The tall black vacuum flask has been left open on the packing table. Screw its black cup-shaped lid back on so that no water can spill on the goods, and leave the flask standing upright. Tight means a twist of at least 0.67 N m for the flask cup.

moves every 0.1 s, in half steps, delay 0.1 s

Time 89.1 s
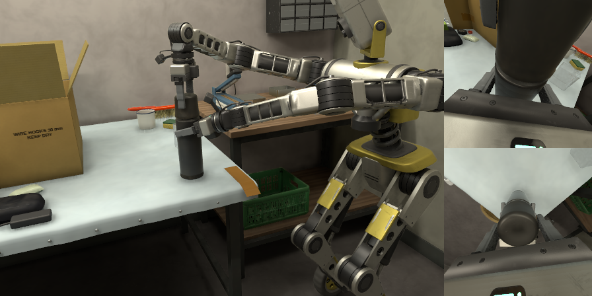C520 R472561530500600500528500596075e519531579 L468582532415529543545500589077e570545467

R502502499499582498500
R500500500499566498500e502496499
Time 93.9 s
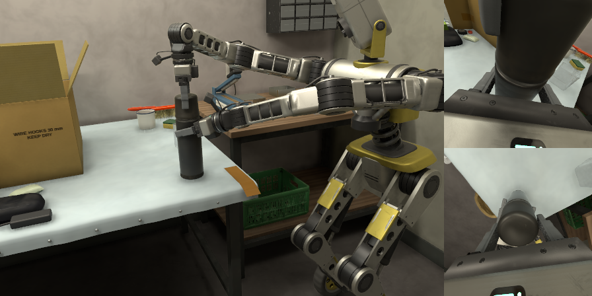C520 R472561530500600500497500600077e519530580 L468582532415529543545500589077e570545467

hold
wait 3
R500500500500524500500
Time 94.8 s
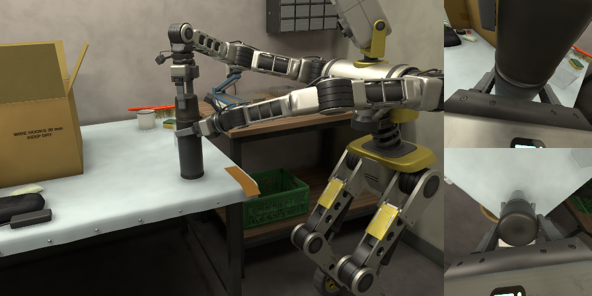C520 R473561529500600500525500597077e519531580 L468582532416529546548500588076e571545467

hold
hold
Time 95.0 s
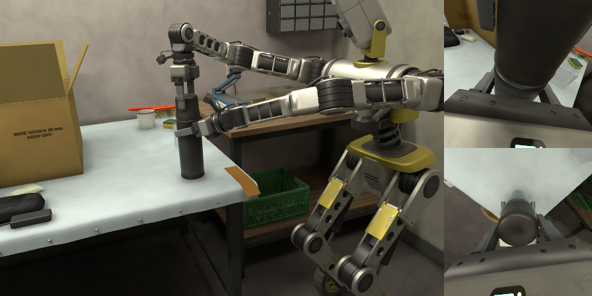C520 R473561529500600500522500598077e518531579 L468582532415529545547500588076e570545467

hold
hold
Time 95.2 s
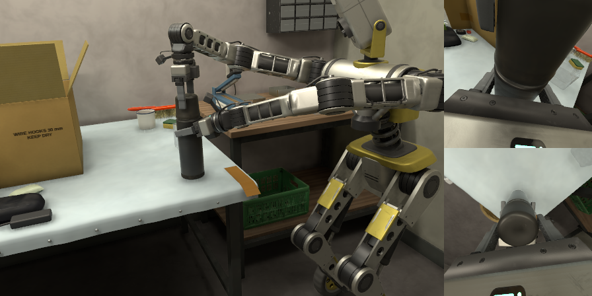C520 R473561529500600500522500598077e518531580 L468582532415529544546500589076e570545467

hold
R498500501500508500500
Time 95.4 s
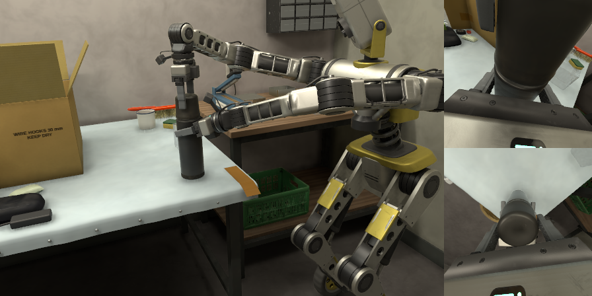C520 R473561529500600500522500598077e518531580 L468582532415529544546500589076e570545467

R498500501500514500500
R498500501500518500500
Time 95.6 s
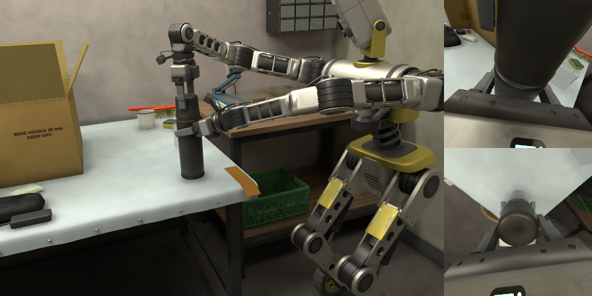C520 R473561529500600500526500596077e518531580 L468582532415529544546500589076e570545467

R497500502500518500500
R497500502500514500500
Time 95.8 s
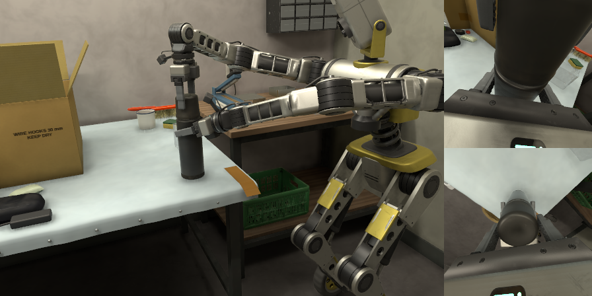C520 R473561529500600500529500596077e518531580 L468582532416529546548500588076e570545467

hold
hold
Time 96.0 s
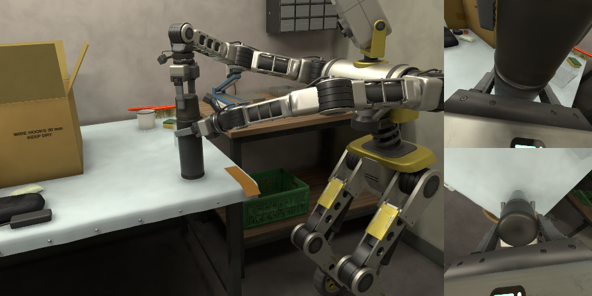C520 R473561529500600500531500595077e518531580 L468582532417529547549500587076e571545467

R500500500500500500500 L500500500500500500500
hold
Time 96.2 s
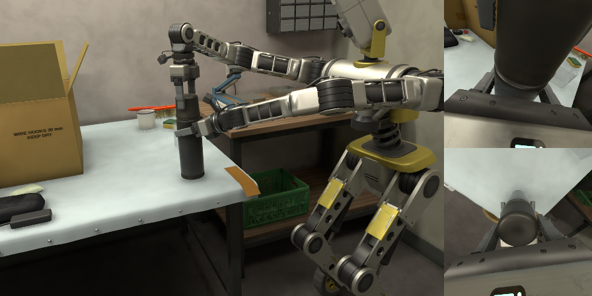C520 R473561529500600500531500595077e518531580 L468582532417529547549500587076e571545467

hold
hold
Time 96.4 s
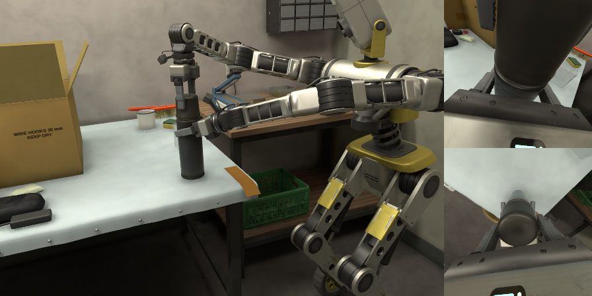C520 R473561529500600500531500595077e518531580 L468582532417529547549500587076e571546467

hold
hold
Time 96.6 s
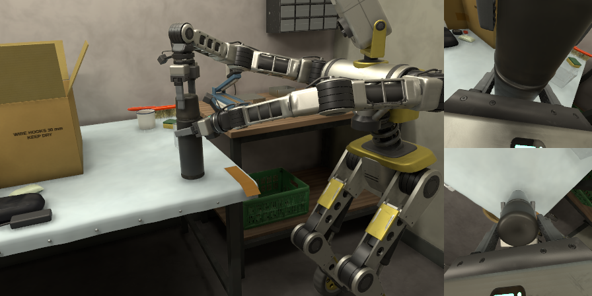C520 R473561529500600500531500595077e518531580 L468582532417529547549500587076e571546467

hold
hold
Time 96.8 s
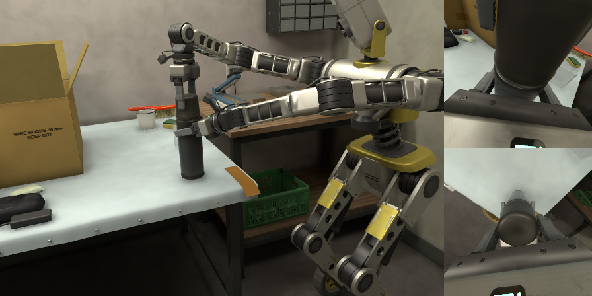C520 R473561529500600500531500595077e518531580 L468582532417529547549500587076e571546467

R500500500500500500533 L500500500500500500535
hold
hold
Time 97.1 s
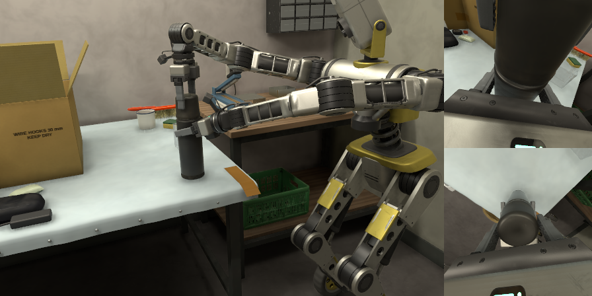C520 R473561529500600500531500595088e518531580 L468582532417529547549500587084e571546467

hold
hold
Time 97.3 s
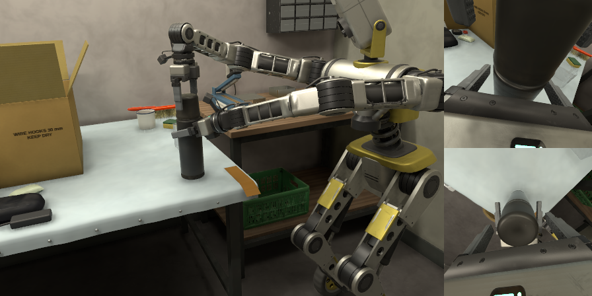C520 R473561529500600500531500595110e518531580 L468582532417529547549500587110e571546467

R498492501499506503500
R496480500497508506500
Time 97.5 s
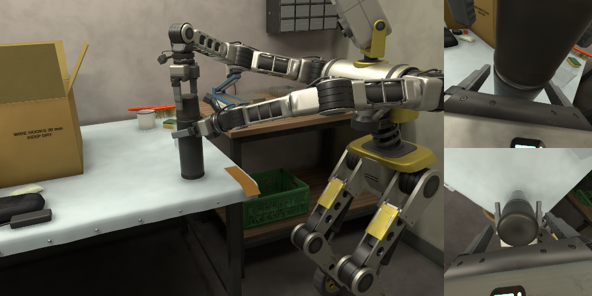C520 R473561529500600500531500595110e518531580 L468582532417529547549500587110e571546467

R496458500494506513500 L509498495500496500500
R498436501492502518500 L522496487500492500500
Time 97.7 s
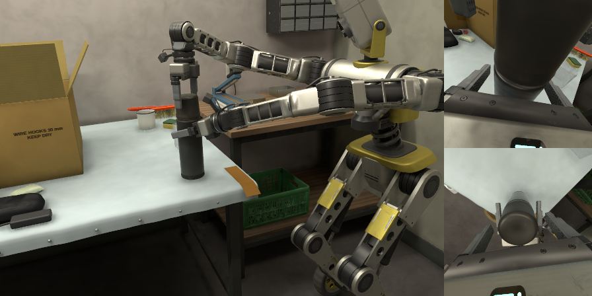C520 R473559529498600499534502594110e519531580 L468582532417529547549500587110e571546467

R509424504490500519500e511464531 L544494477
R524428509491500517500e514458540 L568492465
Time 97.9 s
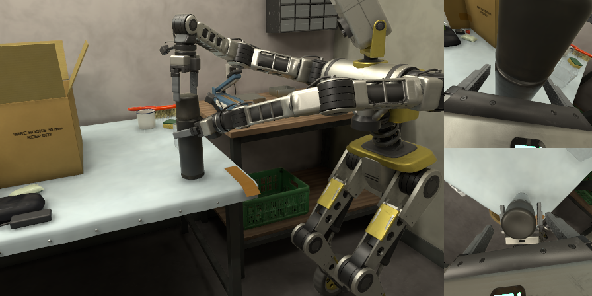C520 R473551530489599495534508594110e520526584 L471582530415529544546500589110e572544461

R527444514495500512500e514466540 L581490457
R523464512498500508500e513472530 L586490457
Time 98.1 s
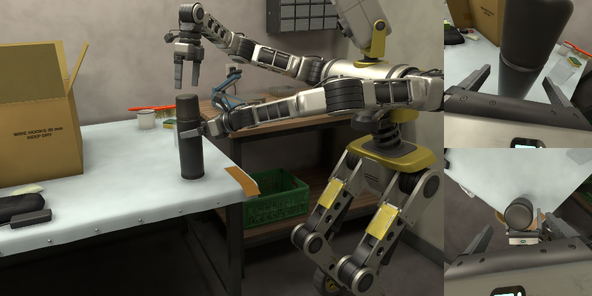C520 R475545530485599493534512593110e521524586 L477581527415529544546500589110e574543456

R516482507e508484518 L571492463
Re504494507 L552496474
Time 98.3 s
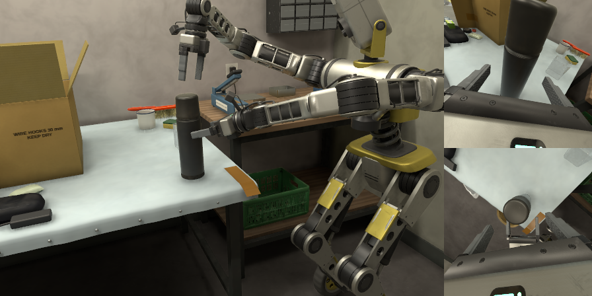C520 R477541532481598492533514593110e522521590 L486580523415529544546500589110e579542447

L529498486
L511500496
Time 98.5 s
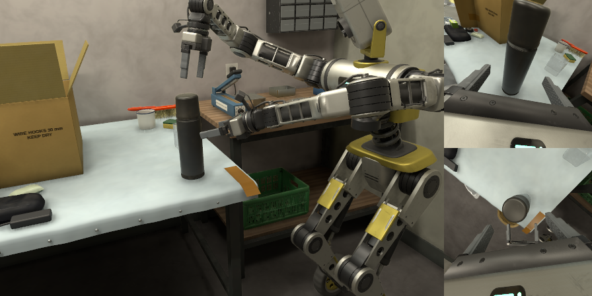C520 R478540532481598492533515593110e523520591 L492579520415529544546500589110e582541442

hold
hold
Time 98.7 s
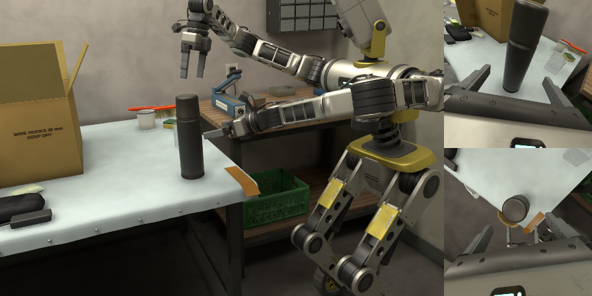C520 R478540532481598492533514593110e523520591 L494579519415529544546500589110e583541441

hold
hold
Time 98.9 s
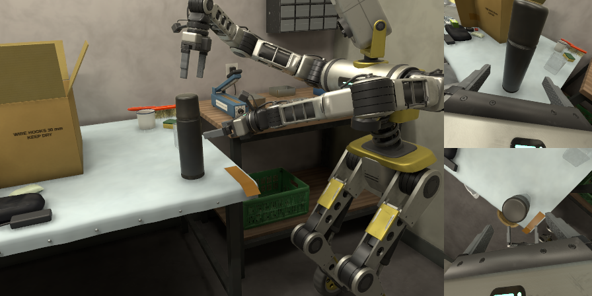C520 R478540532481598492533514593110e523520591 L494579519415529544546500589110e583541441

L500500500
hold
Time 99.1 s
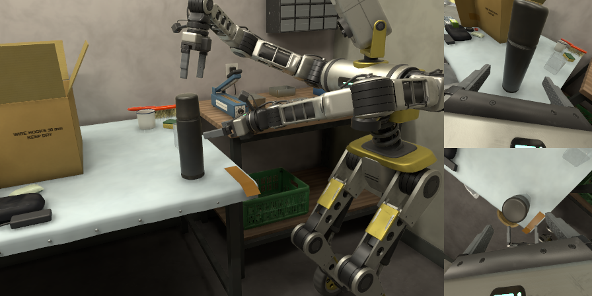C520 R478540532481598492533514593110e523520591 L494579519415529544546500589110e583541441

hold
hold
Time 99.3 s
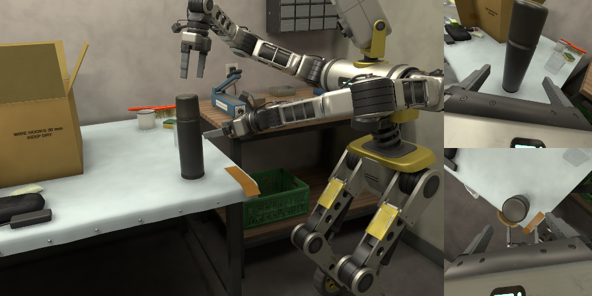C520 R478540532481598492533514593110e522520591 L494579519415529544546500589110e583541441

hold
hold
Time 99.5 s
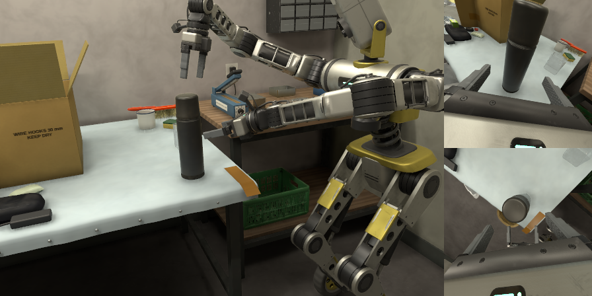C520 R478540532481598492533514593110e522520591 L494579519415529544546500589110e583541441

done
